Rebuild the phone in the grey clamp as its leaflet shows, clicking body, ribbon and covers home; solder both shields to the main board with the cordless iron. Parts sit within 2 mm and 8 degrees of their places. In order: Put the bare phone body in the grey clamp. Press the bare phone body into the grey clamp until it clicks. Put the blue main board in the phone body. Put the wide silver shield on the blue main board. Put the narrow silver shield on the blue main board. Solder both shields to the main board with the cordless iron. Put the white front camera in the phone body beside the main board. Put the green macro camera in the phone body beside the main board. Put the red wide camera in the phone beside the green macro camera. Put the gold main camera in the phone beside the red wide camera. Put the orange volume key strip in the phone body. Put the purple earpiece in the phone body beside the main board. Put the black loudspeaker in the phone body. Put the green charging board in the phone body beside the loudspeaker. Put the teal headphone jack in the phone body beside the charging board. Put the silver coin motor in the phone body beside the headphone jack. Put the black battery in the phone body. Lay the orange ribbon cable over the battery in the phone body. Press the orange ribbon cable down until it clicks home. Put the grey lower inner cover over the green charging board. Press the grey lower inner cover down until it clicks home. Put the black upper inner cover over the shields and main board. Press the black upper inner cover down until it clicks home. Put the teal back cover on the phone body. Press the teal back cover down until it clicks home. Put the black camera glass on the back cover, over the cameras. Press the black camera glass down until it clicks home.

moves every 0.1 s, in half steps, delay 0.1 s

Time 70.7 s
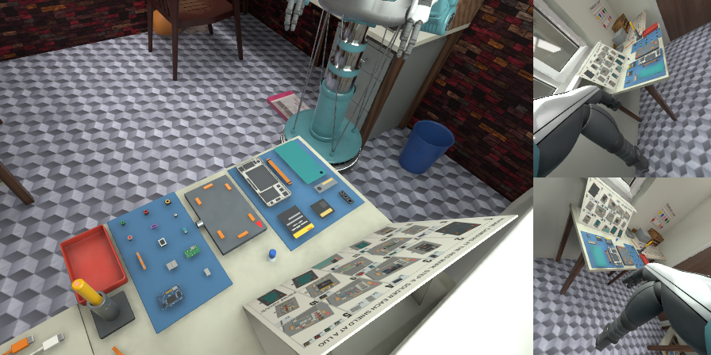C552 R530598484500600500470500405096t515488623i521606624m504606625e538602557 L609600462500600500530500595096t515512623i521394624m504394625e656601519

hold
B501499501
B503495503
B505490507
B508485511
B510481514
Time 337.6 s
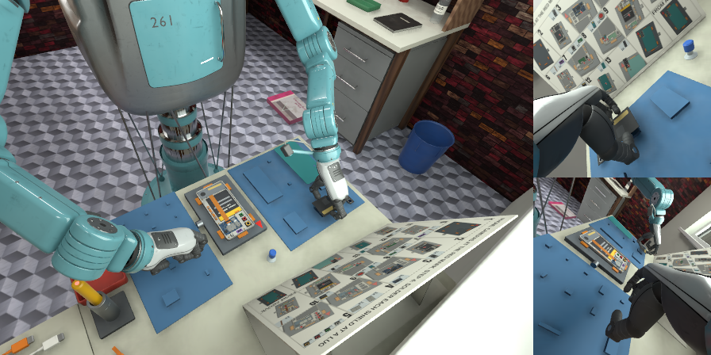C552 R470648310500600500586500552025t516519606i517574607m507544574e392586330 L551656353500600500445500583026t517481606i517424608m506456566e543602447

L425488478498496500500m500500499e472512473
L414496473
L408500472498498500500
L406502473498496500500
L406502473
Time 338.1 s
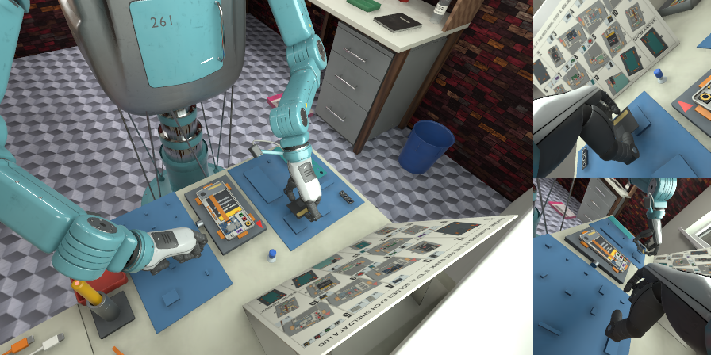C552 R470648310500600500586500552025t516519606i517574607m507544574e392586330 L531653347501600498443502582026t517481606i516424608m506456565e535605440

L406500473499498498500
L408500472499496498500e444504460
L412500473e444498460
L421498477e454494462
L430502481e472488462
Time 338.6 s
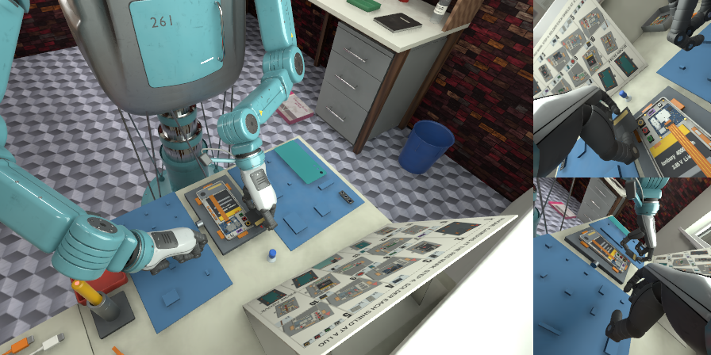C552 R470648310500600500586500552025t516519606i517574607m507544574e392586330 L507653340502600497440504580026t517481606i516424608m506456565e519607429

L447508483e486484466
L462516489e492484473
L479518495e498488483
L492516498e504494491
L500510500e505498497
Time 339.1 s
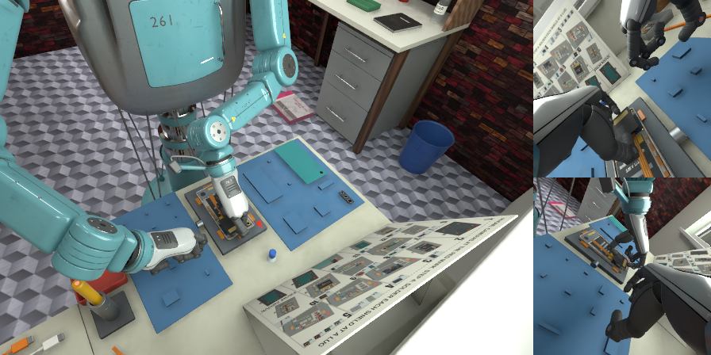C552 R470648310500600500586500552025t516519606i517574607m507544574e392586330 L494656336503600497440504580026t517481606i516424608m506456565e514604421

hold
hold
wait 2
Lt499498500m500500501
hold
hold
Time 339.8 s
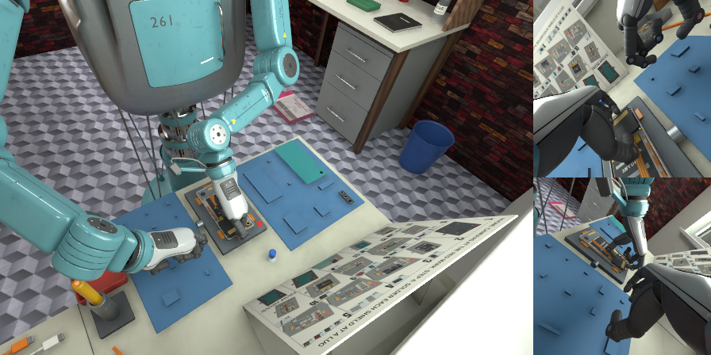C552 R470648310500600500586500552025t516519606i517574607m507544574e392586330 L494657336502600497440504580026t517481606i516424608m506456566e515603421

L498504500
L498506500t500498499e503494495
Lt500501500i499498501m500500506e506494493
Lt501502500i500497501
Lm500500506
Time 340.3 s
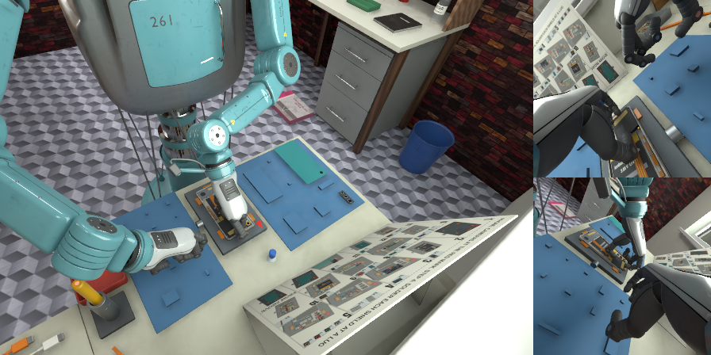C552 R470648310500600500586500552025t516519606i517574607m507544574e392586330 L493657336503600497440504580024t516480606i517427607m506456567e516603420

Li500498500m500500504
Lt500501500
hold
Lt499500500
Li500501500
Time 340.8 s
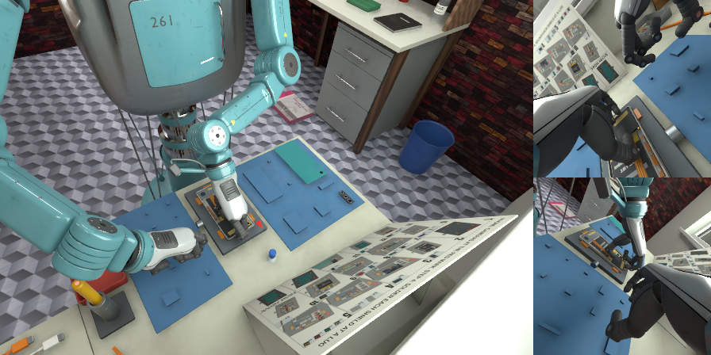C552 R470648310500600500586500552025t516519606i517574607m507544574e392586330 L494658336502600497440504580027t516482606i516424607m506456574e516603420

Lt500499500
L500500500500504500500
L500500500500508500500e515494497
Le515492497
hold
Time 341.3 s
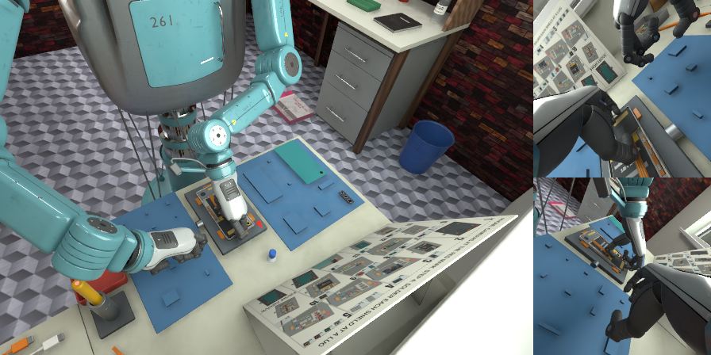C552 R470648310500600500586500552025t516519606i517574607m507544574e392586330 L493658336502600497442504582026t516481607i516425608m506456575e517602420

hold
hold
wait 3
Lt499504501i499496501
hold
Lt500504501
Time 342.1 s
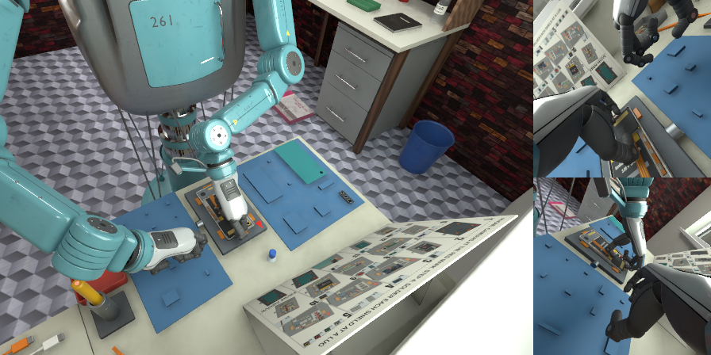C552 R470648310500600500586500552025t516519606i517574607m507544574e392586330 L494658336502600497443504582027t516482607i516424608m506456575e518602420

Lt500501500
Li500500499
L498498501e507496498
L497496503e511494497
L497494505e513492497
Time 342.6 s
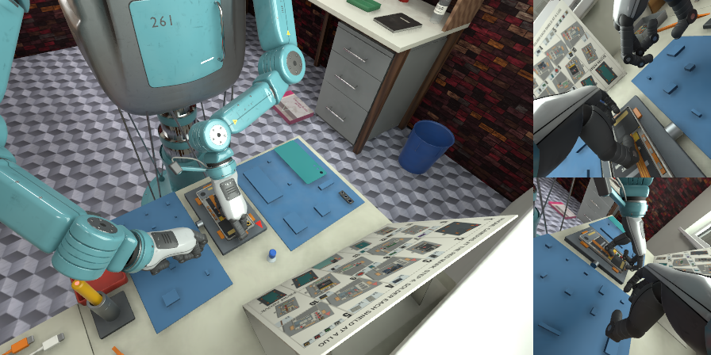C552 R470648310500600500586500552025t516519606i517574607m507544574e392586330 L493657336502600497443504582031t516485607i516421608m506456575e518601419

L491494510501500502500e509494498
L488494518507498506500
L484496523512498509500
L485502519512498509500
L490504514509498506500
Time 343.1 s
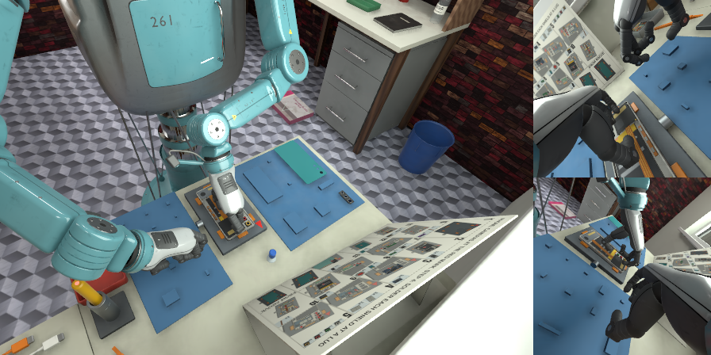C552 R470648310500600500586500552025t516519606i517574607m507544574e392586330 L490656341498600503442496581031t516485607i516421608m506456575e520601419

hold
hold
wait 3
L500504500
L500508500
L500508500
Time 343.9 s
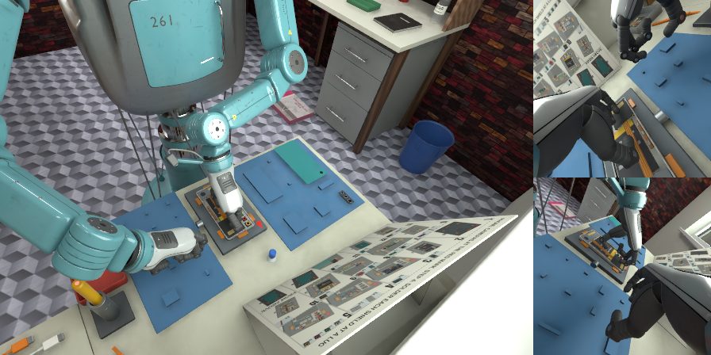C552 R470648310500600500586500552025t516519606i517574607m507544574e392586330 L489657342496600505441493581031t516485607i516421608m506456575e519601420

L498508500i500500501
hold
L498506501
hold
hold
L500492502i499498502
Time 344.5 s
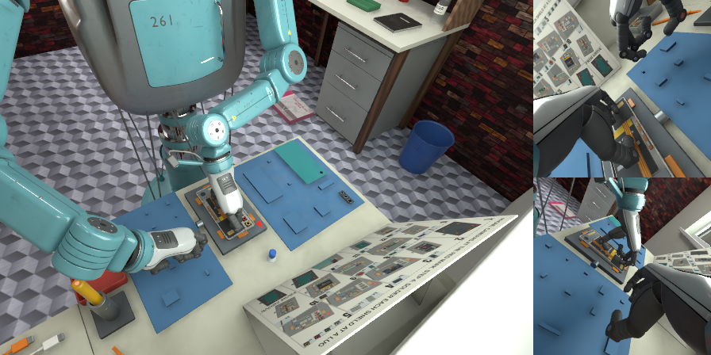C552 R470648310500600500586500552025t516519606i517574607m507544574e392586330 L490657342496600505441494581031t516485607i516422607m506456575e519601420

L501478504
L512470509i500499501
L523472516i500501499
L525480516
L519490513
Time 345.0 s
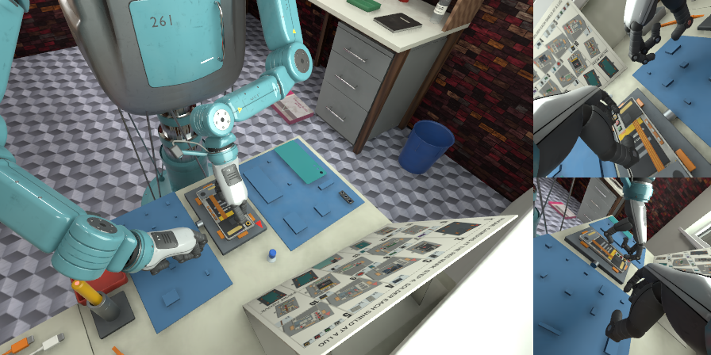C552 R470648310500600500586500552025t516519606i517574607m507544574e392586330 L493652344496600505441494581032t516485607i516421608m506456575e523601421

L508496508
hold
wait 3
Lt500500501i500499502
Lt501504508i500493510m500500511
Lt502513514i502483516m499491531
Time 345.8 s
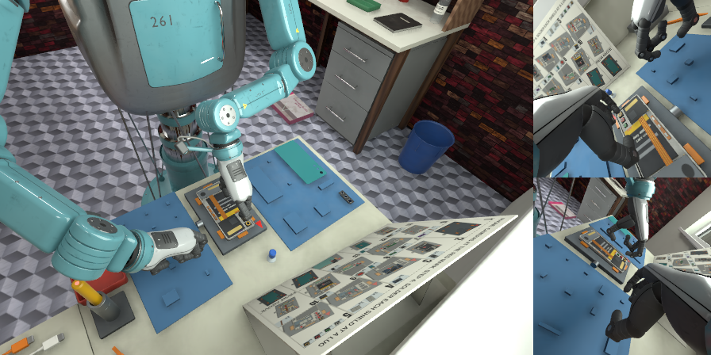C552 R470648310500600500586500552025t516519606i517574607m507544574e392586330 L494651346496600505441493581032t516485608i516421609m506456575e525601423

Lt501522515i504479514m498462547
Lt499523508i504484507m498440538
Li504494502m499447520
Li502496499m500474503
Lm500489499
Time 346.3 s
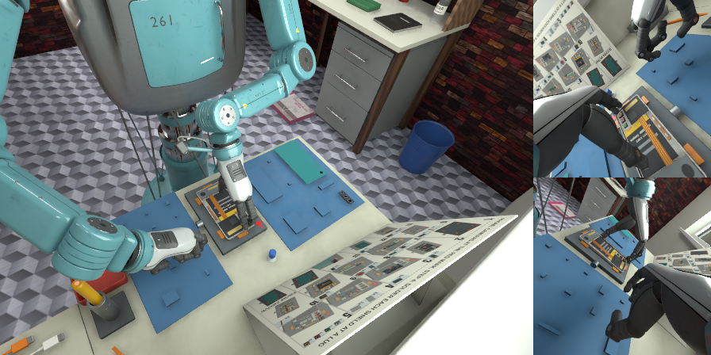C552 R470648310500600500586500552025t516519606i517574607m507544574e392586330 L494651346496600505441493581096t516511623i520397625m504399626e525601423

hold
L507500506500506500500t499491501i501503500m500505500
L516500518498518500500i501503500m500505500e538494520
L526500529498528500500m500505500
L531502534498534501500i500498499m500504500
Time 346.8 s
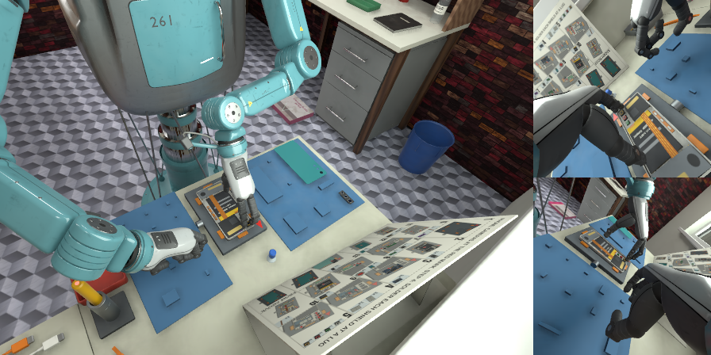C552 R470648310500600500586500552025t516519606i517574607m507544574e392586330 L496651348497600505449494586088t515504624i521404627m504400625e529601425

L533502535498536501500
L535500535498536500500i500495498
L533500535500536500500t500495501
L532500537500538502500t501500500i500493498
L532502537498538501500i500496498
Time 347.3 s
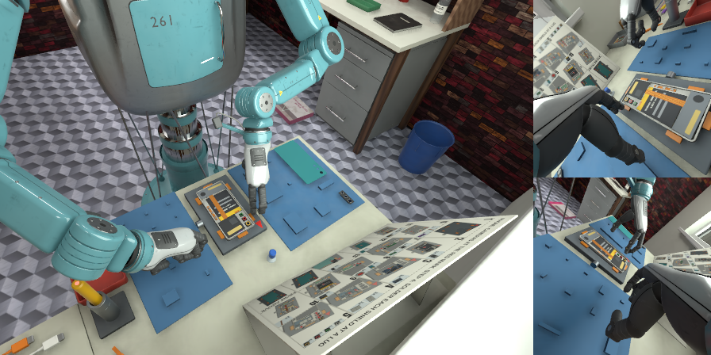C552 R470648310500600500586500552025t516519606i517574607m507544574e392586330 L505651358498600504480496598083t515501624i521404627m504403625e544597437

L532502537498536501500t500502500
L532500537498536500500i500498499
L534500537500536500500
L532500537500536502500e542454531
L533500535498536501500t500498500i500493498m500501500
